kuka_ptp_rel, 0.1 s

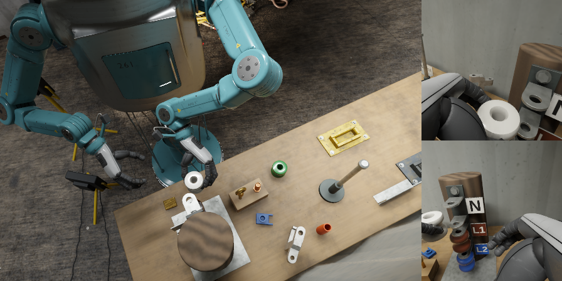R joints 15 45 -42 133 21 -53 85, 380 -78 261, 7 70 -71, 100 -10 0, 61, tips 15 9 124, 21 84 126, 4 84 125. L joints 92 13 -127 118 29 -99 -162, 459 78 261, 64 -35 -68, -48 -88 0, 39, tips 15 -20 124, 21 -70 125, 4 -77 125. Torso joints 473. Base. Camera 717 131 1050, -43 2 -90, 21 97 -8

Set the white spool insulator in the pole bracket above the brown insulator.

R: GRIP(61.2)
L: PTP_REL {A1 0.16, A2 -0.17, A3 0.34, A4 -1.21, A5 0.40, A6 1.08, A7 -0.72}
L: GRIP(23.7)
